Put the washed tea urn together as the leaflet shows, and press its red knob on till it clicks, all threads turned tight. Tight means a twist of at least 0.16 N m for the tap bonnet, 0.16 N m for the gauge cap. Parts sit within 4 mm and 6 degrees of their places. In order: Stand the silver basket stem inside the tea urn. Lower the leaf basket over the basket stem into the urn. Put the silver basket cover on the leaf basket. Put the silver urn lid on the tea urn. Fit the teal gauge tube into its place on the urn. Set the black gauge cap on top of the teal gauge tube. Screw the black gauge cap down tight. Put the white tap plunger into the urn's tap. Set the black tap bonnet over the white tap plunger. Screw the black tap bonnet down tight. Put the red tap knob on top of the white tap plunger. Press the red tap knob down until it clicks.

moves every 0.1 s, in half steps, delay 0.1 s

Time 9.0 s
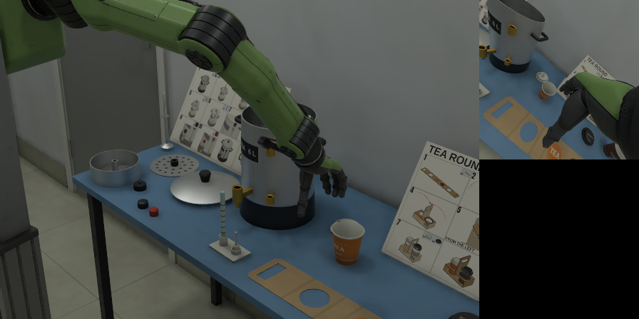C526 R543694590500600500562500579096t515488623i521606624m504606625r487607622e491589545

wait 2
Ri501500500r500489501
Ri502500500m501500500r500458494
Rm502500500r502436467
Rm502500500r503447447
Ri501500500r502475456
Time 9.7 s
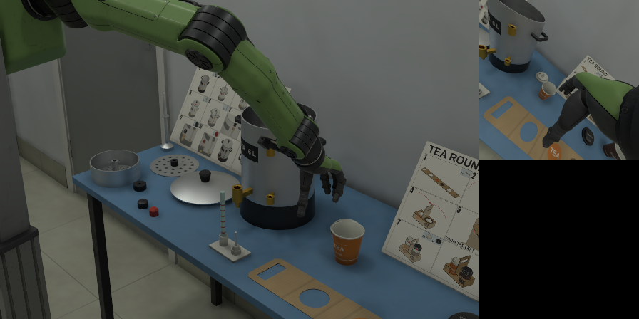C526 R543694590500600500562500579096t515488623i523605624m505606625r488552605e491589545

Rr501495477
Rr500499493
Rt500501500i500499500m500499500r500500495
R500498513502502495500t500509501i500488501m500491500r500501496
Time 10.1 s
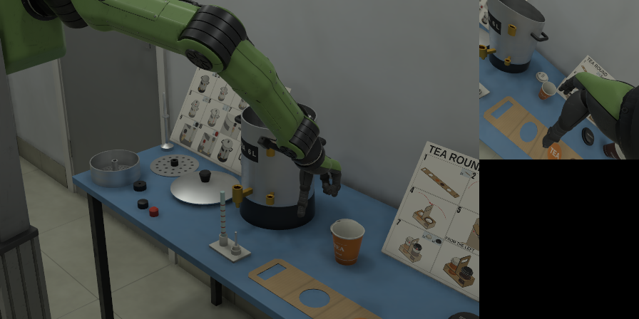C526 R543694590500600500562500579096t515488623i524605624m506606625r490539569e491589545

R502494531507504489500t500511501i500485501m500488500
R503486552511506482500t500515501i500486500m500488500
R503480571512508473500t500512500i500489500m500488500
R503476582514508468500t500513500i500488500m500488500
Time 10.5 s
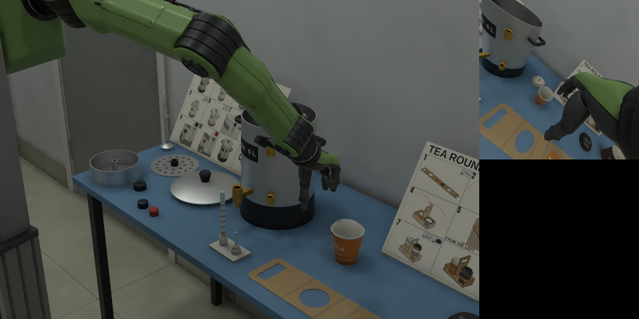C526 R545691601514599506564486576072t515503624i523588625m506592625r490540566e487596541

R501472589514508468500t500514500i500487500m500488500
R502470592512508468500t500513500i500488500m500488500
R504470592509510471500t500511500i500494500m500488500
R504470592506508475500t500508500i500495500m500490500
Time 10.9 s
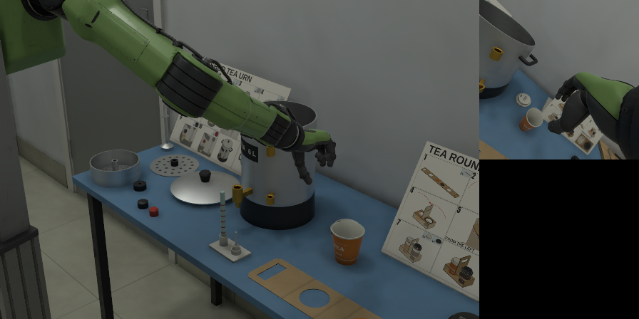C526 R546685618534593513563467570045t515517624i524575625m506579625r490540566e478617540

R505470594503506478500t500502500i500496500m500495500
R508470590500506481500t500502500i500497500m500497500
R508470590497506486500t500503499i500498499m500497499
R511468592494504489500t501514497i499494499m500492498r500500497
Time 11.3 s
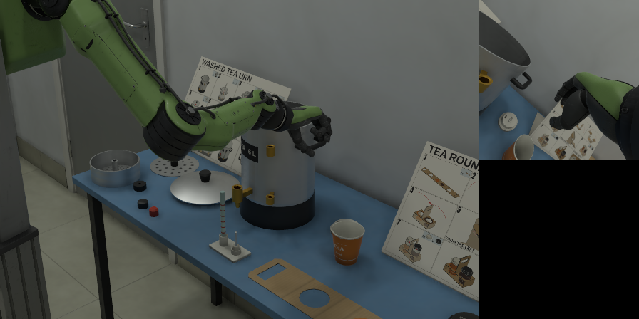C526 R548678640550586511561456566033t515522624i523570625m506571625r490540566e471640555

R511466593492502490500t500503500i500498500m500498500r500500499
R511464593489500493500t501509498i500495499m500496499r500500498
R514462595486498496500t499493502i501503501m500504501r500500502
R514460597483496500500
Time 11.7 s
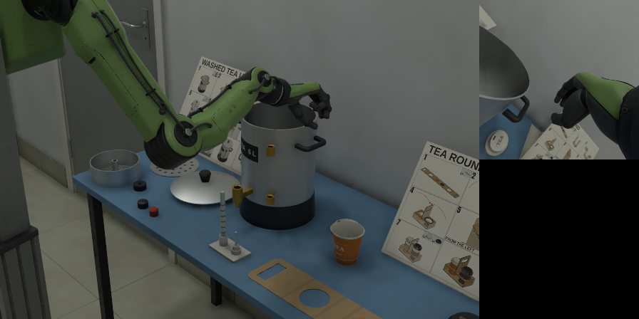C526 R550671658554584505560458568021t516530623i523566624m506566624r490540564e470652582

R513460599482492502500i500504501
R513460599480488505500t500497500i500502500
R513458599479486507500
R513456599479484507500
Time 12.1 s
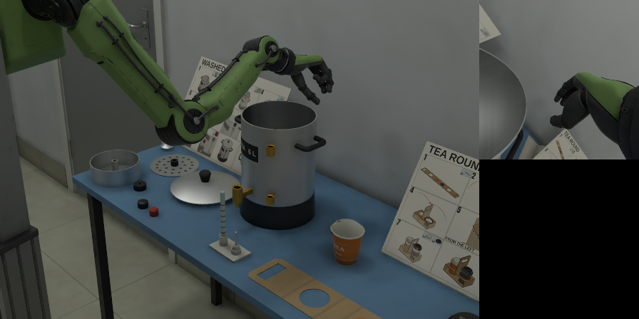C526 R553662679551586496556470577032t515523624i524570625m506570625r490540566e473649611

R511456600479482507500
R509458594480480509500
R508458590482478508500
R507460582483480506500
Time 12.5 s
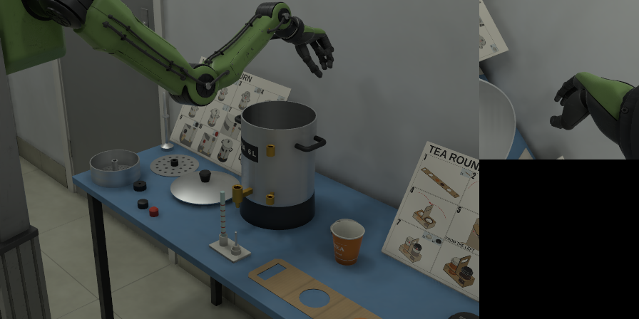C526 R556652702546588488544489589032t515523624i524570625m506570625r490540566e478633635

R506464572485482505500
R503470558489484504500
R499476545492486503500
R497484528496492501500
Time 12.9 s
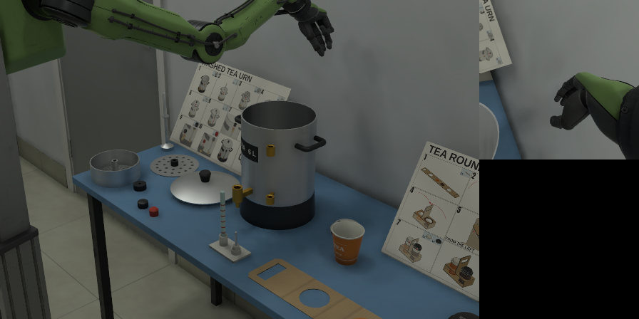C526 R557646714545588486533499594032t515523624i524570625m506570625r490540566e481616647

R498492513
hold
R500500500500500500500
hold
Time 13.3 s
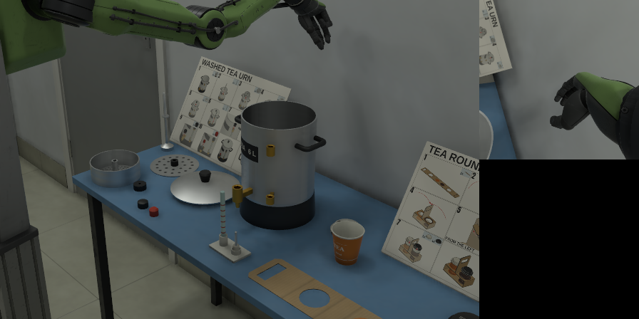C526 R557644717545588486531500595032t515523624i524570625m506570625r490540566e481614649

hold
B500500497
B500500489
B500500478
R501500497 B500500467
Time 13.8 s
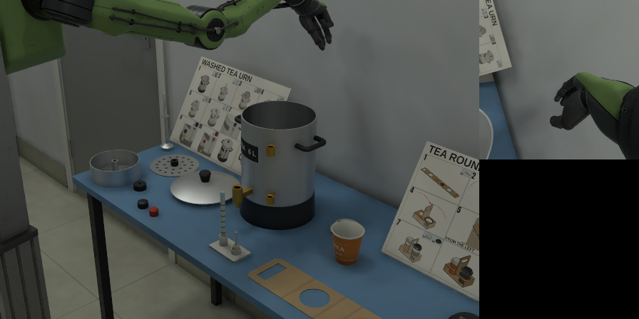C526 R559644713544588485533500594032t515523624i524570625m506570625r490540566e482614645

R502500495 B500500457
B500500448
B500500440
R500498500 B500500434
